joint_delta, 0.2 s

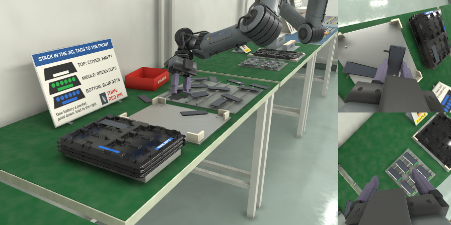R joints -2 0 28 124 2 -94 -1, 427 -459 228, 41 -23 -88, -46 -89 2, 94. L joints -21 47 -14 110 44 -110 134, 248 515 101, -28 53 -80, 48 80 36, 37. Torso joints 550. Base. Camera -451 1488 481, 57 -74 -36, -79 -61 1

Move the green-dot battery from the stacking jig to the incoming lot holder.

R500499501500500500499500 L553440501484514506510490 B500500500
